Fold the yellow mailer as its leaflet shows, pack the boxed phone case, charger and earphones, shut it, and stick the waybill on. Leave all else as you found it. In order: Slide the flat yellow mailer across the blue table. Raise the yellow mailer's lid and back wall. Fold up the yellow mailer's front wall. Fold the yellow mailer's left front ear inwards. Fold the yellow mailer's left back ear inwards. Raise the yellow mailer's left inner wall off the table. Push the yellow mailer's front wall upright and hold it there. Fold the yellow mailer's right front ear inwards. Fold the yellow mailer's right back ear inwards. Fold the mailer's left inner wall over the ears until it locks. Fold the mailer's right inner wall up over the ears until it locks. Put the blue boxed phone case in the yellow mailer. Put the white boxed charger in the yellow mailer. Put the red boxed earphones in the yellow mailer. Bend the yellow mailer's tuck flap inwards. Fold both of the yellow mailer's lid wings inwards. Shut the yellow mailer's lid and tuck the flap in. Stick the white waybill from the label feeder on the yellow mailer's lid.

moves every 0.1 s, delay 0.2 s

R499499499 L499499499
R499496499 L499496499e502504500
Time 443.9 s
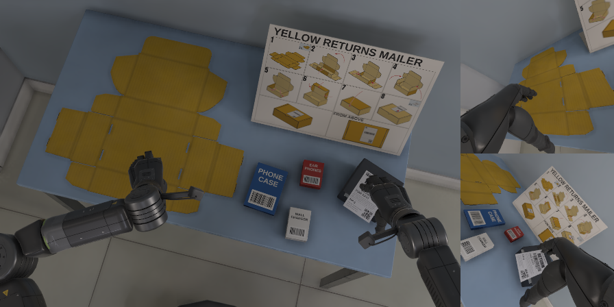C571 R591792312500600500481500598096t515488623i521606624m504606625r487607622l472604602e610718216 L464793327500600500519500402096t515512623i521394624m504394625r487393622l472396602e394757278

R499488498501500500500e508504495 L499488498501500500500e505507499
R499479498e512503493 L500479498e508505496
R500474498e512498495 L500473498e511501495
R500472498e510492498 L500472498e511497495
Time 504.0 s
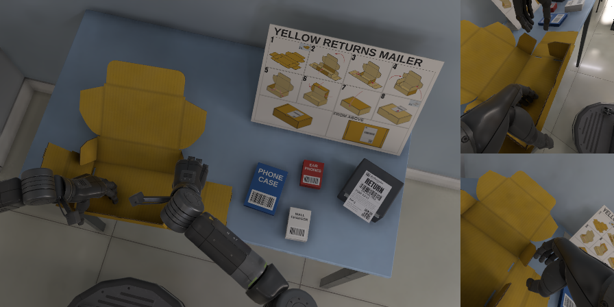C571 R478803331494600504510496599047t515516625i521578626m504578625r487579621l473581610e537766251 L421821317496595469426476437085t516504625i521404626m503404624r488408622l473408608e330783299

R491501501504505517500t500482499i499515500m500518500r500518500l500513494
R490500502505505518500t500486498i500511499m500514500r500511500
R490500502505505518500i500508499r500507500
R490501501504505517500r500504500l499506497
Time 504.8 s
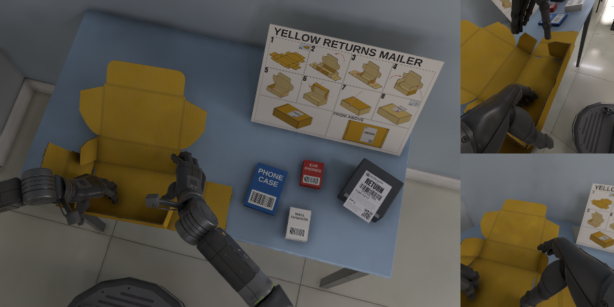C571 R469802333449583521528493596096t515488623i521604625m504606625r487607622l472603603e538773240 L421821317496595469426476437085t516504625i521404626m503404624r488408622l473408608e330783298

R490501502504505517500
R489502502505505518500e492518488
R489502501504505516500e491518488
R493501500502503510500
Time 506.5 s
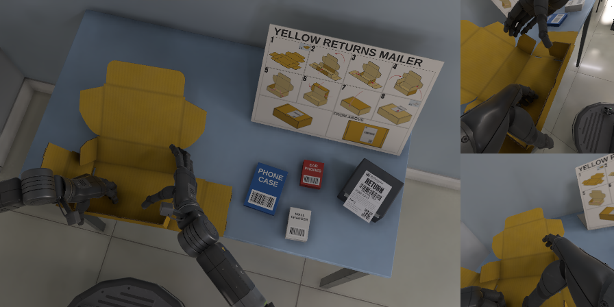C571 R462802334425556535540497591096t516466609i521628609m504625612r487626609l471615594e533785231 L421821317496595469426476437085t516504625i521404626m503404624r488408622l473408608e330783298

Rl499504495
hold
hold
R501508508493500503500
R501516513486500506500
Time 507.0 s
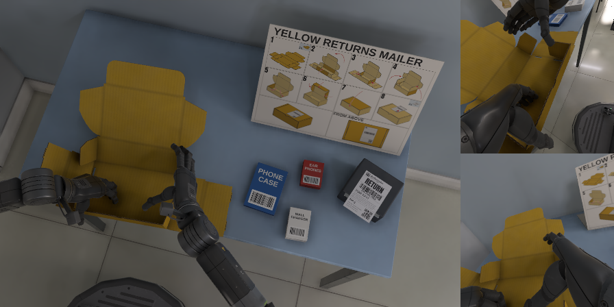C571 R462802334425556535540497591096t515464606i521630607m504630608r487631605l470624585e533785231 L421821317496595469426476437085t516504625i521404626m503404624r488408622l473408608e330783298

R500516505487500506500
R499512492492500503500
R497507483499501500500
R494504479503501499500
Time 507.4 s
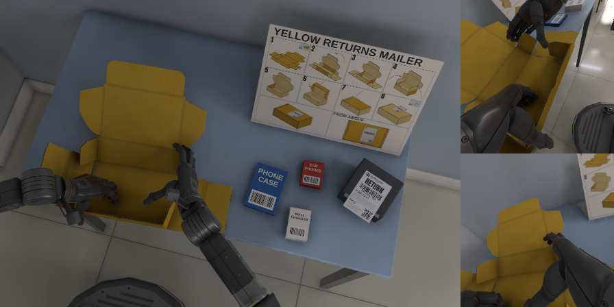C571 R462807337421555528540512591096t515463606i521630607m504630608r488631604l470624585e533783236 L421821317496595469426476437085t516504625i521404626m503404624r488408622l473408608e330783298

R492502478503502499500r496494505
R492501478501503499500r496492506
R492503479499504500500r495490508
R491505480498504502500r495489508
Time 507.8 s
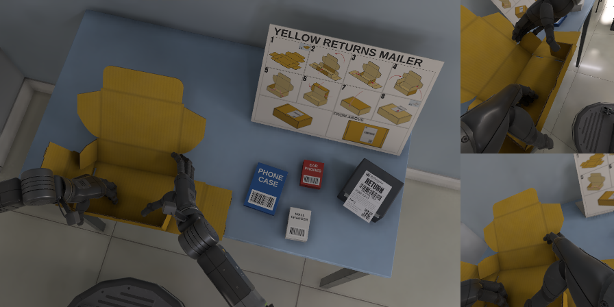C571 R460807330423556531541507591096t515463606i521630607m505630608r492637599l470624585e533785229 L421821316496595469426476437085t515505625i521404626m503405624r488408622l473408608e329783298

R491507481496505503500r493488509e495509487
R491508484494507503500r492488509
R489511492496510502500r491488509
R489513501499513501500m498501500r490488509
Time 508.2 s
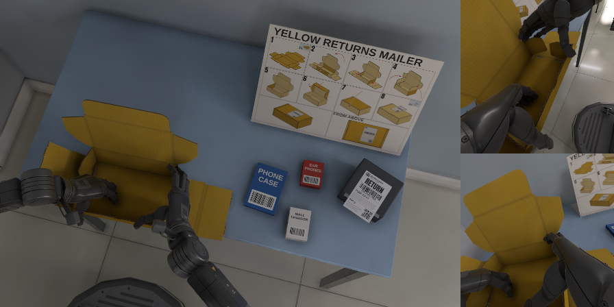C571 R458807323425556536546505589096t515463606i521630607m506630608r494635600l470624585e531789223 L421821316496595469426476437086t515505625i521404626m503405624r488408622l473408608e329783298

R490513506501512500500r489489508
R493514506502509499500r488488509
R496514506502505499500r488488509
R498513505500502500500r487488509
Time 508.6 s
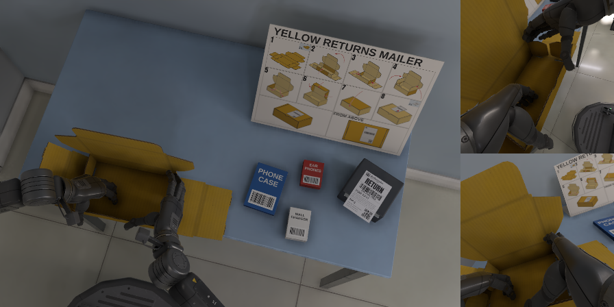C571 R454808322434556550561500579096t515463606i521630607m506630608r494632602l470624585e521800220 L421821316496595469426476437086t515505625i521404626m503404624r488408622l473408608e330783298

R498512503498500502500r487488508
Rr486489507
Rr485489507
hold
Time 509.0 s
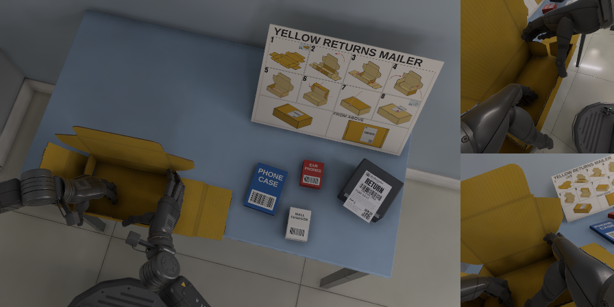C571 R454810324440556557565491576096t516463606i521630607m505630608r493630604l470624585e515804218 L421821316496595469426476437086t515505625i521404626m503404624r488408622l473408608e330783298

Rr484490507
R500505502t496501501r493496502
Rr496498501
R500504501499500501500t495501501r498500500
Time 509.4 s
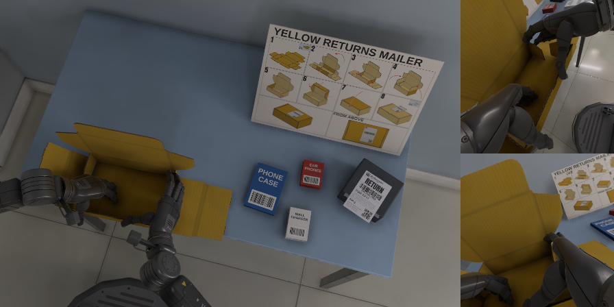C571 R454811324439556556564495576096t518463606i521630607m507631608r479622610l468624585e516803219 L421821316496595469426476437085t515505625i521404626m503405624r488408622l473408608e330783299

Rm495498501r500501499 L498499496500500498500t500499500
Rt495501500r501503499 L497491494503500495500
Rm494497501r502504498 L498480496505502493500t500501500i500498500m501498501r500493500l499493497
Rt494501500r502505497 L498473498505504493500m500499500
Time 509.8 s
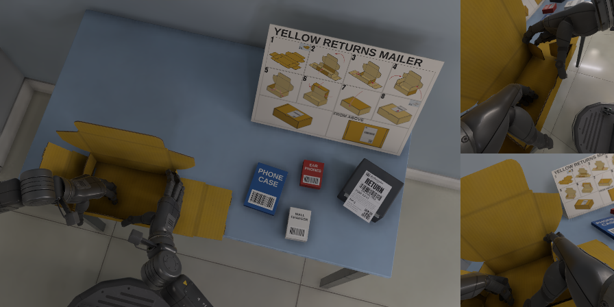C571 R453811324438556555564495577096t517463606i521630607m508632607r478623610l467624585e516803219 L421821316497595469426477437086t515504625i521404626m503403625r488408622l473408608e329784298

Rm493497502r503505496 L499474500504505494500
Rm493497502r503505496 L500486500502503497500
Rt495502501m492497502r503504497 Ll500498499
Rr503502498 L500500501
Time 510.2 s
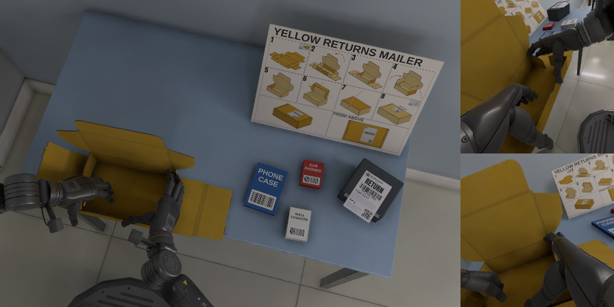C571 R453811324438556555564496577096t515463606i521630607m506631607r481628607l469624584e516803219 L420811315505597476422489439089t515505625i521402626m504401625r487402622l472403606e324781297

Rr504501499
R500500501500500500500r503500500
Rr503499501 L501500500
Rr504498502
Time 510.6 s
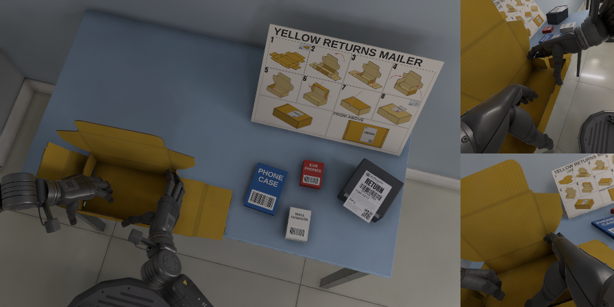C571 R453811324438556555564496577096t515463606i521630607m504630608r483633603l469624584e516803219 L420810315506597477421490440089t515505625i521402626m504401625r487401622l472403606e323781297

hold
Rt498502502r505497502
Rm496499501r506497502
Rt499502502r506496503
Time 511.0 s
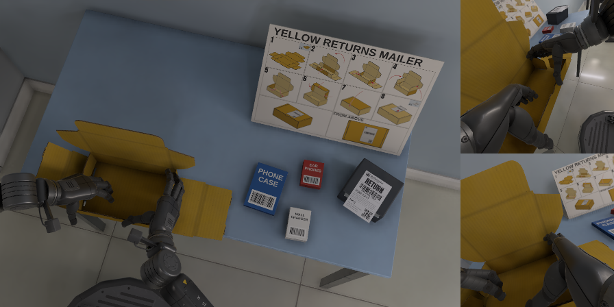C571 R453810324438556555564496577096t513464606i521630607m503629609r484633603l470624584e516803219 L421810315506597477421490439089t515505625i521402626m504401625r487401622l472403606e323781297

Rm497500500r506496503
R501504501r506496503 L500495501501501499500
R502508502t499501501 L499487501502503497500
R503509502499501500500r506496502 L498486502502503496500
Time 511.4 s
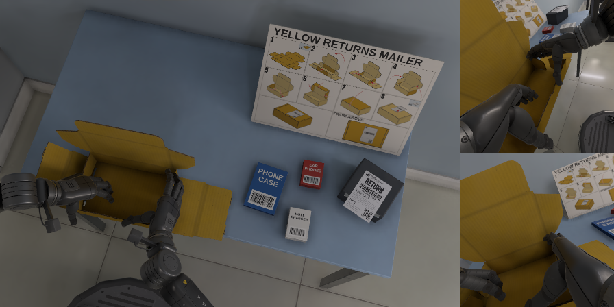C571 R453811324438556555564496577096t514464606i521630607m504629609r486632604l470624584e516803219 L421810315506597477421490439089t515505625i521402626m504401625r487401622l472402606e323781297

Rm494501499 L499492501
Rr503496503
R501507501t495502501m492501499 L501500501500500500500
R501507501t494502501m491501499r502495503
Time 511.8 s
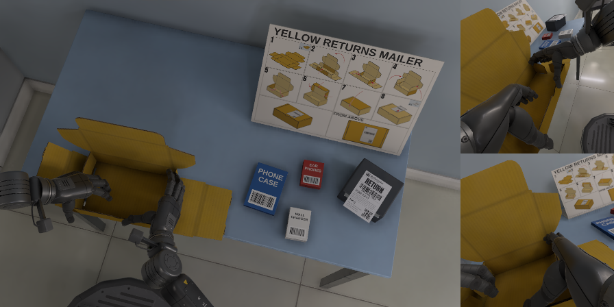C571 R454811324438556555564496577096t518463606i521630607m507629609r489632603l470624584e516803219 L420806315509597479419495442089t515505625i521402626m504401625r487401622l472402606e322779297

Rm491502499
Rt493502501m490502499r502494504
L500499502501501500500t500498500i500502500m500503500r500502500l500503502
Rt492502502m489502499r502494504 L499495506506506498500t500492500i500508500m500509500r500508500l500508503
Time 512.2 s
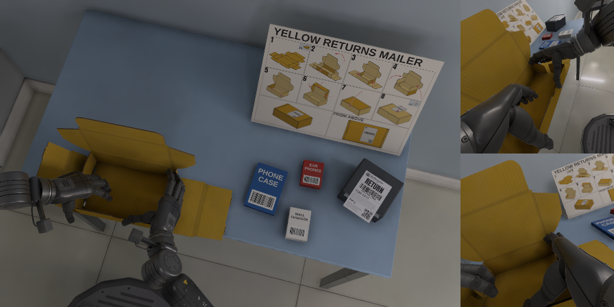C571 R454811324438556555564495577096t517463606i521630607m507630609r489632603l470624584e516803219 L420806315509597479419495442089t515505625i521402626m504401625r487401622l472402606e322779297

Rr502494504 L498491510511510496500t500489500i500510500m500512500r500511500l500511503
Rm489502498r501494504 L497489511513512495500t500490500i500510500m500512500r500511500l500509502
Rt492502501m489501498r502493505 L496489511514512495500t500491500i500510500m500511500r500511500l500507501
Rt492502500m489501498r502493505 L496489511514512495500t500492500i500508500m500505500r500504500l500504500
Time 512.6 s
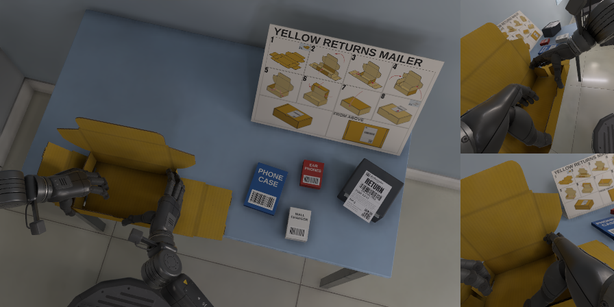C571 R454811324438556555564495577096t517464607i521630607m506630609r488632603l470624584e516803219 L420803318511599489413504450071t515497625i521410626m504411625r488410622l472412609e320778296

Rm489502498 L497490511514512496500t500498500i500503500m500504500r500505500
Rt492502500m489502498 L497490511513512496500t500498500i500502500
Rt492502501m489502498 L493490512512512495500t500502500i500500499m500501500
Rr503492505 L478489518510511493500t500494499i500504499m500502499
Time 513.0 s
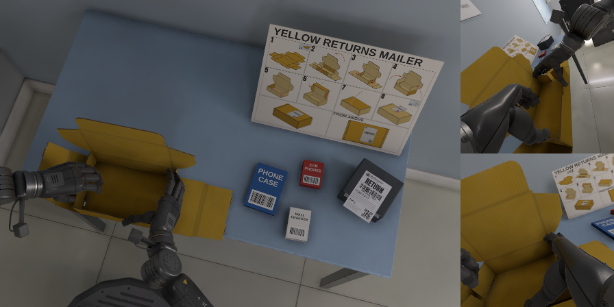C571 R454811324438556555564495577096t516463606i521630607m505629608r487632604l470624584e516803219 L418799322518598507407519469056t515489625i521419626m504419625r488418622l472417609e314775294

Rm488503498 L463488522508510491500t500499500i500501500m500501500
L454488522506509489500t500497500i500502500m500501500
Rt492503501 L450490519506508489500i500499500m500499500
L449492516506509490500t500499500
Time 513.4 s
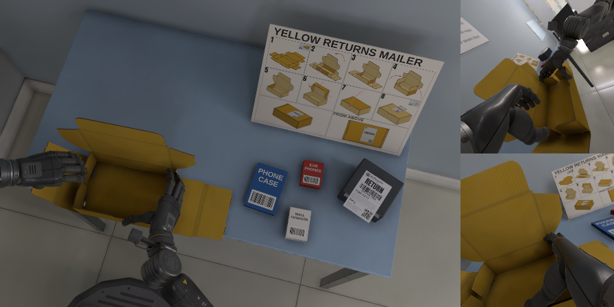C571 R454811324438556555564495577096t515463606i521630607m504630608r487632604l470624584e516803219 L407794330530594517406533488051t515487625i521421625m504420625r488419622l472417609e304768288

L450495513506509489500
Rr504491505 L451505512505507486500
L456517511503504484500
L476529507502502485500
